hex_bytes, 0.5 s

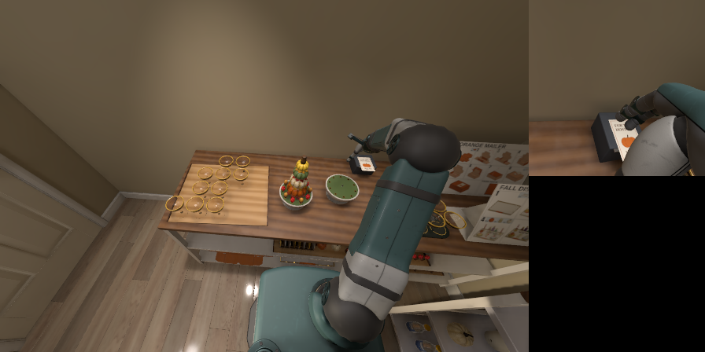R 451 607 647, -17 96 23, 71 -4 70, 96, tips 15 -9 124, 21 103 125, 4 104 126. Base. Camera 858, 0 77 64, 100 0 0

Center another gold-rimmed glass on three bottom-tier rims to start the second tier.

D1648C7EB8DA7474FC000800800800800800800800800800800800800
